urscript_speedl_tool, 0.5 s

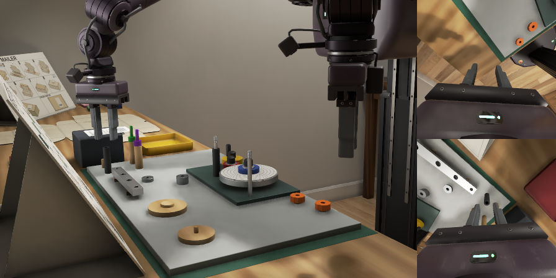R -244 238 1112, 1 100 0, -94 1 35, 30. L 198 178 704, 0 100 0, 35 0 94, 42. Base. Camera 342, -1 23 97, 100 3 0

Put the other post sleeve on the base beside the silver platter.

speedl(in_tool([0.000, 0.003, 0.016, 0.00, 0.00, 0.00]), a=5) # right
rq_move(186) # right
speedl(in_tool([0.000, 0.000, 0.000, 0.00, 0.00, 0.00]), a=5) # left
rq_move(158) # left
set_base([0.000, 0.000, 0.000])
